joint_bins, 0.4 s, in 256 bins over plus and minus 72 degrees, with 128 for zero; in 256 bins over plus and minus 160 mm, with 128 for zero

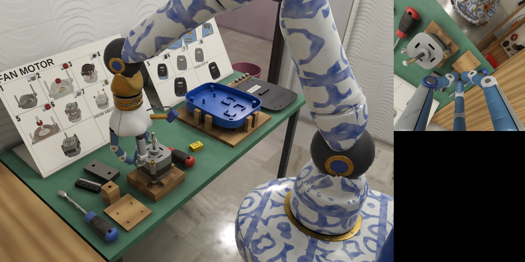R joints -3 21 11 108 -5 52 -76, 479 85 153, 0 0 -100, -3 100 0, 6, tips 0 -10 146, 10 6 146, -9 6 146. Torso joints 514. Base. Camera 81 585 682, 35 -73 -58, -90 -44 1

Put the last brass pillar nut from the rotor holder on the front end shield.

149 124 134 120 127 139 63 0 128 128 128 128 128 128 128 128 128 128 128 128 128
